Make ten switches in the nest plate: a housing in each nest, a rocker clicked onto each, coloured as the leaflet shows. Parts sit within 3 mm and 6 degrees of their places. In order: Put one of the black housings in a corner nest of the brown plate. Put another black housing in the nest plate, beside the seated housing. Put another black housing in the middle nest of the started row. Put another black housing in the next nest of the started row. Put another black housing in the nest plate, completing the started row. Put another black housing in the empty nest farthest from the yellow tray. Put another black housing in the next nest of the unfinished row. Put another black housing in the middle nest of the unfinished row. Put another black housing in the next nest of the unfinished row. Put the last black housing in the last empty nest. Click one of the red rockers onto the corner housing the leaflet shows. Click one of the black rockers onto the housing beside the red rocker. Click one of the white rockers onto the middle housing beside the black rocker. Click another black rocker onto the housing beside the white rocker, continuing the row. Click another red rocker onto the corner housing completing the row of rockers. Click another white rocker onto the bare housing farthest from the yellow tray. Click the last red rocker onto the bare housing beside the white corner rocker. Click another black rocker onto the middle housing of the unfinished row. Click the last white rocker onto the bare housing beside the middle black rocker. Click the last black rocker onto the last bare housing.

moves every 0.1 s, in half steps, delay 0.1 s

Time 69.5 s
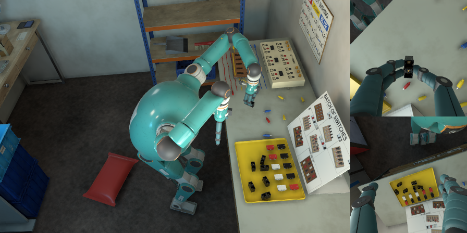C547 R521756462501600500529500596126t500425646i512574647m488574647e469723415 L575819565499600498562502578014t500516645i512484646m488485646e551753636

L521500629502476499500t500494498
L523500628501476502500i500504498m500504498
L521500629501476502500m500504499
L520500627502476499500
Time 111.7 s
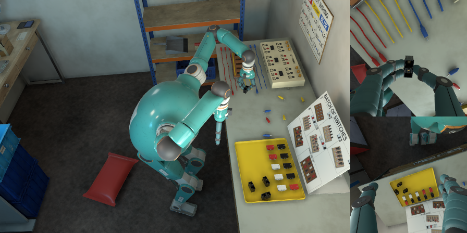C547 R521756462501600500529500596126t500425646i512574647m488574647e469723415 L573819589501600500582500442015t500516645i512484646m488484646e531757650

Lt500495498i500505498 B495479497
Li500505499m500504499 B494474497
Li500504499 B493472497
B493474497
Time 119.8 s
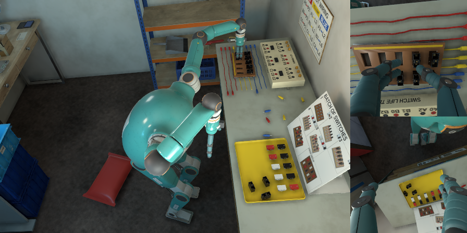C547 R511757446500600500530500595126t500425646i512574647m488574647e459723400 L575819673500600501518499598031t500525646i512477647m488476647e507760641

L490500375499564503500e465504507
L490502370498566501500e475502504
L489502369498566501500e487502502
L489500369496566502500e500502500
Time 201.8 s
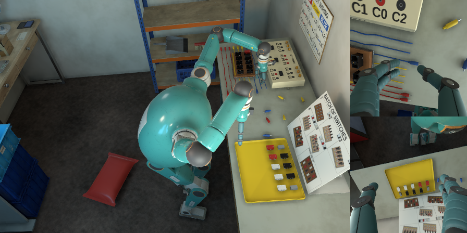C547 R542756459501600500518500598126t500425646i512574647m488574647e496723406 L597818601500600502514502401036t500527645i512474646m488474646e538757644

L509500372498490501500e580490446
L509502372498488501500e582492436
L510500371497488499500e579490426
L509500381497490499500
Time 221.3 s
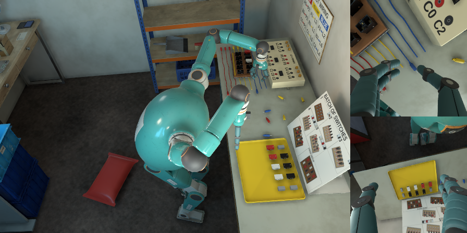C547 R538756454501600500518500598126t500425646i512574647m488574647e492723401 L595819601500600503582502442036t500527645i512474646m488474647e534757640

L509500369499442498500e576486455
L509500369499442498500e578486446
L508498370499442498500e579490439
L508502370497440499500e579492430
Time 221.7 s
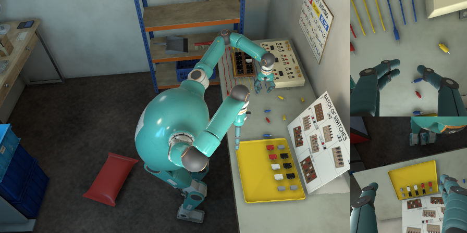C547 R538756454501600500518500598126t500425646i512574647m488574647e492723401 L597818576500600503597500476036t500527645i512474646m488474647e546755632

L509500372497442499500e576490421
L509500372497442499500e572488412
L508500370499442498500e566490405
L508500370499442498500e560492397
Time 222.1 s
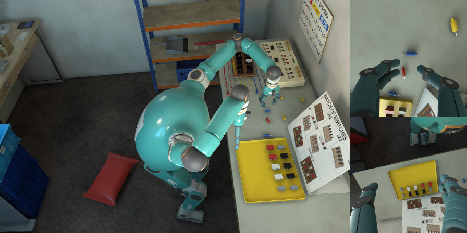C547 R538756454501600500518500598126t500425646i512574647m488574647e492723401 L599819548500600502598500519036t500527645i512474646m488474647e563753615

L509500369497442499500e550492396
L509500372497442499500e542492389
L509500372499442498500
L509502372499442498500
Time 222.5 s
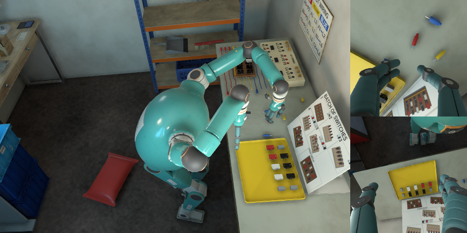C547 R538756454501600500518500598126t500425646i512574647m488574647e492723401 L601819517500600502578499562036t500527645i512474646m488474647e576751585

L508500370499444498500
L508500370497444499500
L508500370497442499500
L510500371497442499500
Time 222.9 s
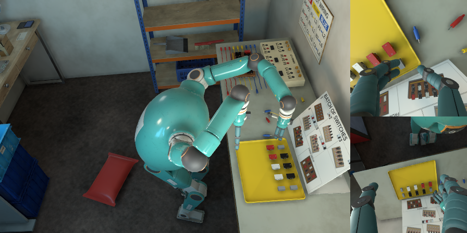C547 R538756454501600500518500598126t500425646i512574647m488574647e492723401 L603819492500600501550499586036t500527645i512474646m488474647e578752565

L508500379499446498500
L508502393499452498500
L507504404499458498500
L506512425499468498500
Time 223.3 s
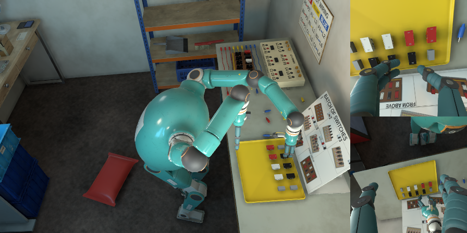C547 R538756454501600500518500598126t500425646i512574647m488574647e492723401 L605819465500600501511499599036t500527645i512474646m488474647e571759530

L505522448499478498500
L503530476497488499500
L503532492
L503524501
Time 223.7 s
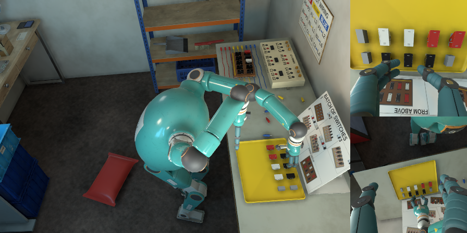C547 R538756454501600500518500598126t500425646i512574647m488574647e492723401 L605824458500600500500500600036t500527645i512474646m488474647e566764521

L500514500
hold
hold
hold
hold
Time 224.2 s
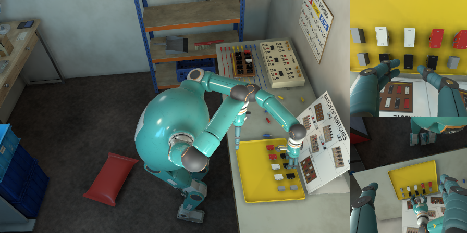C547 R538756454501600500518500598126t500425646i512574647m488574647e492723401 L605826458500600500500500600036t500527645i512474646m488474647e567766522

hold
L498506501
L497512499502498499500
L496520500
L496522500
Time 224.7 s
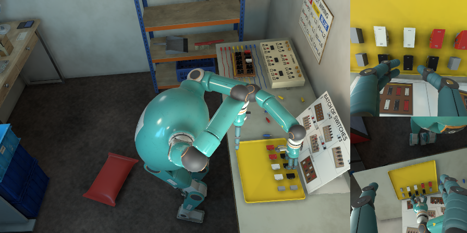C547 R538756454501600500518500598126t500425646i512574647m488574647e492723401 L605828457500600500499500600036t500527645i512474646m488474647e567766522

L498522501
L500518500t500496500i500504500m500504500
L500514500t500495500i500505500m500505500
L500510500m500505500
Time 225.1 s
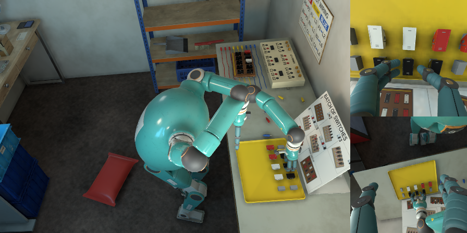C547 R538756454501600500518500598126t500425646i512574647m488574647e492723401 L604832458500600500499500600033t500525645i512476646m488475647e567768522

Lt500495500i500505500m500505500
L500502500t500497500i500502500m500502500
Lt500488496i500509497m500509497
Lt500496499i500503499m500503499
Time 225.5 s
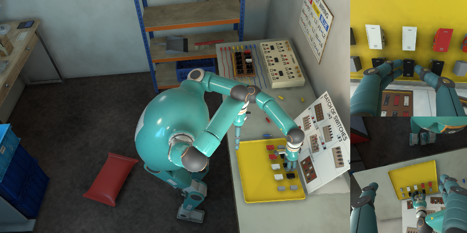C547 R538756454501600500518500598126t500425646i512574647m488574647e492723401 L605833458500600500499500600021t500519645i512481646m488481646e567769522

L500498500t500490497i500508498m500508498
L500492500t500485494i500513496m500512496
L500482500m500513496
L500470500i500512496m500512496
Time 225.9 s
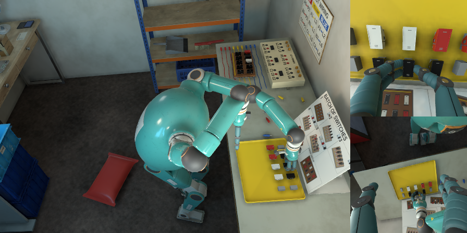C547 R538756454501600500518500598126t500425646i512574647m488574647e492723401 L605832458500600500499500600018t500517645i512482646m488482646e567768522

L500460500t500488495i500510497m500510497
L500454500t500489496i500509497m500509497
L500456500t500490497m500508498
L500464500t500491497i500508498
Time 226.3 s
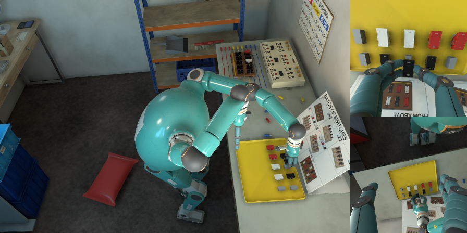C547 R538756454501600500518500598126t500425646i512574647m488574647e492723401 L604824458500600500499500600018t500517645i512482646m488482646e567764522

L500478500m500507498
L500490500t500492497i500507498
Lt500493497i500506498m500506498
L500500500t500494498i500505499m500505499
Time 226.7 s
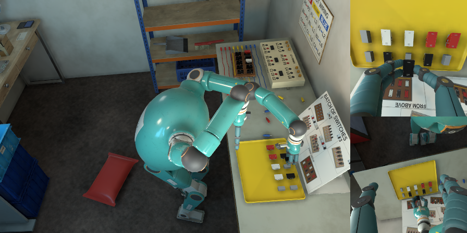C547 R538756454501600500518500598126t500425646i512574647m488574647e492723401 L604820458500600500499500600019t500518645i512482646m488482646e566762521

Lm500504499
Lt500492497i500507498m500506498
L499500507t500482493i500514495m500514495
L498500519t500473486i500522490m500522490
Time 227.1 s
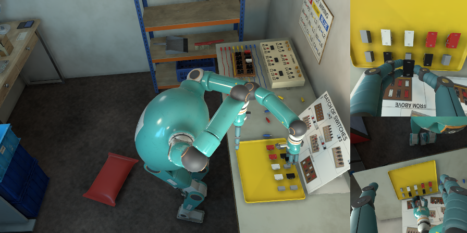C547 R538756454501600500518500598126t500425646i512574647m488574647e492723401 L604820458500600500499500600019t500518645i512482647m488482646e566762521

L498500548503500501500t500471485i500523490m500523490
L495500579503502501500t500471484i500524489m500524489
L494498607503502501500t500472485m500524490e542454618
L492498621504502500500
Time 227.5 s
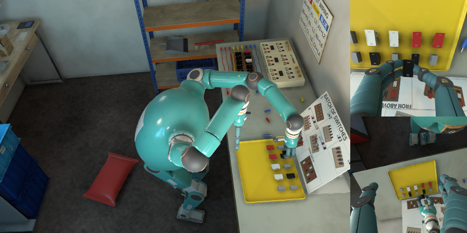C547 R538756454501600500518500598126t500425646i512574647m488574647e492723401 L604820470501600502500498600017t500516644i512483646m488483646e572757534

L489500627
L489500627505502502500
L490500629505502502500
L490500629505502502500
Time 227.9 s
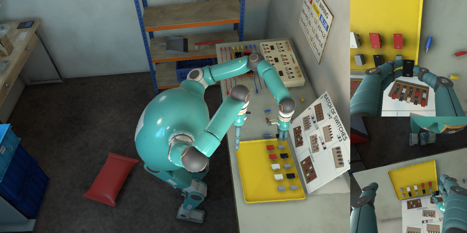C547 R538756454501600500518500598126t500425646i512574647m488574647e492723401 L601819498501600505501495600017t500516644i512483646m488483646e577749561

L491500628507502501500
L491500628
L491500628505500502500e469490606
L490502629507502501500
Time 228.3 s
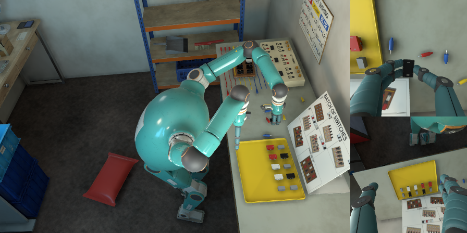C547 R538756454501600500518500598126t500425646i512574647m488574647e492723401 L599820529501600508502492600017t500516644i512483646m488483646e572746592

L491500628
L491498628504502500500
L490500629507500501500
L491500626507500501500e438508586
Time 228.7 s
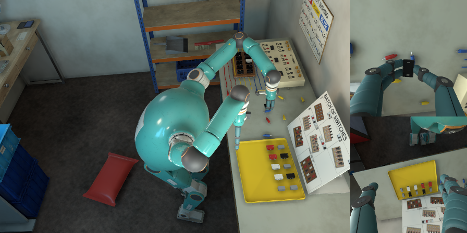C547 R538756454501600500518500598126t500425646i512574647m488574647e492723401 L597819553502599511504489599017t500516644i512483646m488483646e564747609

L491500628505502502500
L491498628504502500500
L491500628506502499500
L491500628506502499500
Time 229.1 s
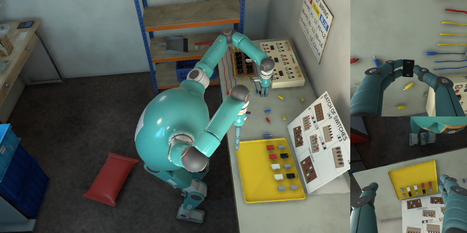C547 R538756454501600500518500598126t500425646i512574647m488574647e492723401 L595820581502599514504486599017t500516644i512483646m488483646e550750627

L491500626506502499500
L489500627
L490500629505500502500
L491500628507502501500
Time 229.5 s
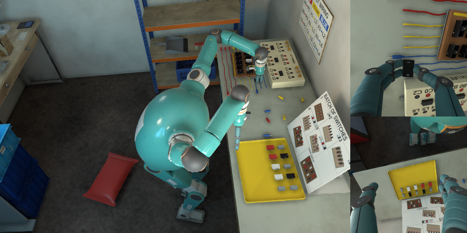C547 R538756454501600500518500598126t500425646i512574647m488574647e492723401 L593820608502598517506483598017t500516644i512483646m488483646e533756640

L491500626506502499500
L491500626506502499500e447522520
L491500624
L493500614504502500500
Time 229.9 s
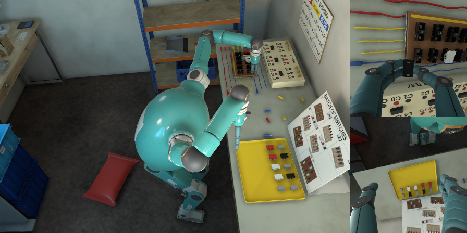C547 R538756454501600500518500598126t500425646i512574647m488574647e492723401 L591820636502598521507479598017t500516644i512483646m488483646e520760645

L492502590506500499500
L496504558
L498514528
L500522509
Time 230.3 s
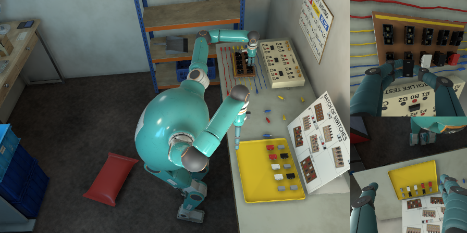C547 R538756454501600500518500598126t500425646i512574647m488574647e492723401 L590820653502597523507477597017t500516644i512483646m488483646e514762647

L501520502
L500514500
hold
hold
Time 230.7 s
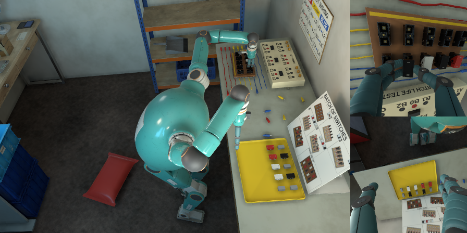C547 R538756454501600500518500598126t500425646i512574647m488574647e492723401 L590824653502597523507476597017t500516644i512483646m488483646e514762647

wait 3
L503504501
L503506501503500501500
L503508501i500525488
L501508502
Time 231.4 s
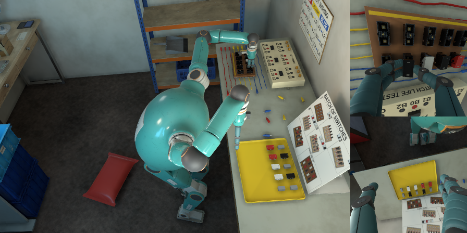C547 R538756454501600500518500598126t500425646i512574647m488574647e492723401 L590825653502597524507476597017t500516644i512483646m488483646e515762647

L501508502
L500506500
L500504500
L499502503
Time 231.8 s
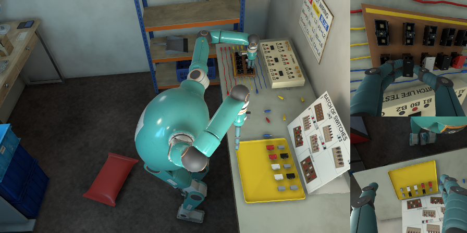C547 R538756454501600500518500598126t500425646i512574647m488574647e492723401 L590826653502597525507475597017t500517644i512483646m488483646e515762646

L500500504494500501500
L501500506487500500500
L501500506480500501500e501508502
L501500506474500502500
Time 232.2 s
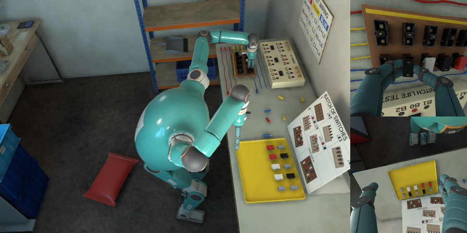C547 R538756454501600500518500598126t500425646i512574647m488574647e492723401 L590827654502598520507480598017t500517644i512483646m488483646e515762646

L502502508473500500500
L501506506476500501500
L501506502483500502500
L501506502491500500500
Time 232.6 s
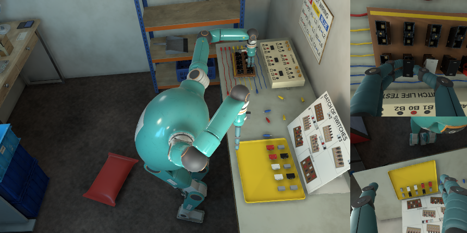C547 R538756454501600500518500598126t500425646i512574647m488574647e492723401 L590827655501600501507499600017t500517644i512483646m488483646e516762646

L500504500496500500500
L500502500
hold
hold
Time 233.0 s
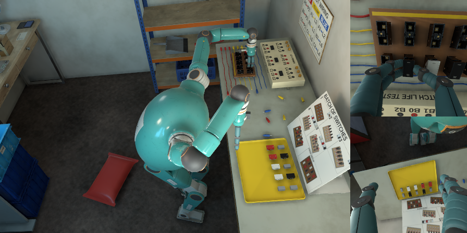C547 R538756454501600500518500598126t500425646i512574647m488574647e492723401 L590828655500600497507503600017t500517644i512483646m488483646e517762646

L500508500
L500516500
L500520500
L500524500
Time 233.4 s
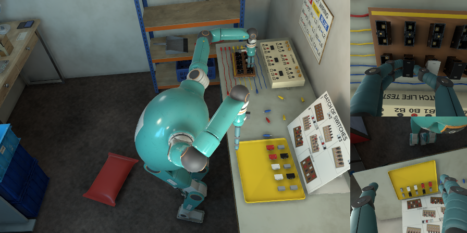C547 R538756454501600500518500598126t500425646i512574647m488574647e492723401 L590829655500600497507503600017t500516644i512483646m488483646e517762646

L501524502t500472485i500523490
hold
L501516502
L500508500
L502502499
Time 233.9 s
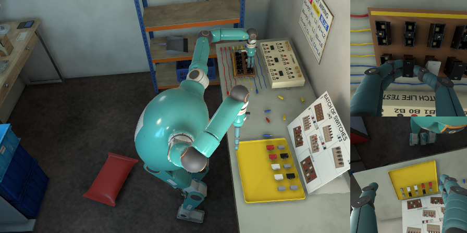C547 R538757454501600500518500598126t500425646i512574647m488574647e492723401 L590829655500600497507503600016t500516644i512483645m488483646e517762646

L502496499
L502492499
L500492500
L500494500
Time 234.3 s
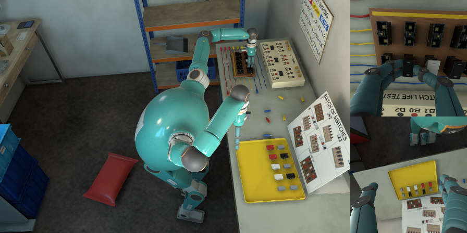C547 R538756454501600500518500598126t500425646i512574647m488574647e492723401 L590828655500600497507503600017t500516644i512483646m488483646e517762646

hold
hold
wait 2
L500504500
L500506500t500478490i500518493m500518493
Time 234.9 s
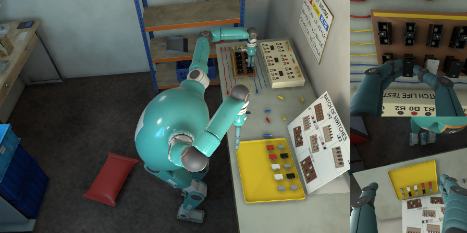C547 R538756454501600500518500598126t500425646i512574647m488574647e492723401 L590827655500600497507503600017t500516644i512483646m488483646e517762646

L500506500t500492497i500506498m500507498
L500506500t500501500i500499500m500499500
Lt500502500i500498500m500498500
Lt500503500i500497500m500497500
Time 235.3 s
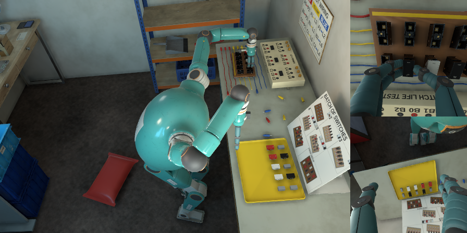C547 R538756454501600500518500598126t500425646i512574647m488574647e492723401 L590828655500600497507503600019t500518645i512482646m488482647e517762646

Lt500503500i500496500m500496500
Lt500506500i500495500m500494500
hold
L500498500t500505501i500496501
